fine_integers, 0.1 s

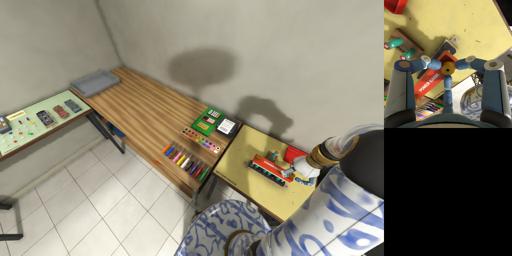R 449 -56 894, 0 0 -100, -98 -19 0, 30, tips 0 -23 133, 20 12 132, -20 11 132. Base. Camera 1 197 1505, 51 38 -77, 59 -81 0
44892,-5567,89394,24204,-20008,93,3033,0,-2301,13263,2042,1153,13215,-2001,1140,13243,0,0,0

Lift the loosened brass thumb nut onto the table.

44891,-5588,89369,24306,-19875,88,2937,0,-2147,13263,1949,1103,13211,-1979,1083,13191,-10,-2,2
